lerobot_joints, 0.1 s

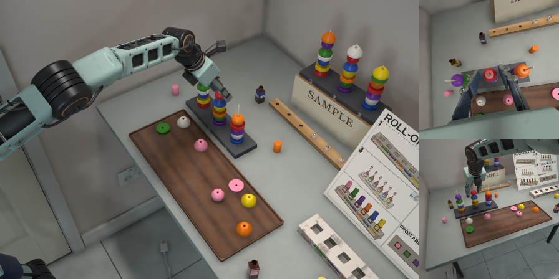R joints 8 64 32 51 -42 44 23, 836 62 154, 50 1 -87, 2 -100 0, 52. Torso joints 373. Camera 197 -749 1091, 39 53 -75, 80 -60 -1
{"j1.pos": 8.0, "j2.pos": 64.4, "j3.pos": 32.3, "j4.pos": 50.5, "j5.pos": -42.5, "j6.pos": 43.6, "j7.pos": 23.0, "grip.pos": 38, "t1.pos": 373.5}

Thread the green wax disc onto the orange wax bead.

{"j1.pos": 8.1, "j2.pos": 63.3, "j3.pos": 32.6, "j4.pos": 50.6, "j5.pos": -42.0, "j6.pos": 44.6, "j7.pos": 22.6, "grip.pos": 38, "t1.pos": 373.5}
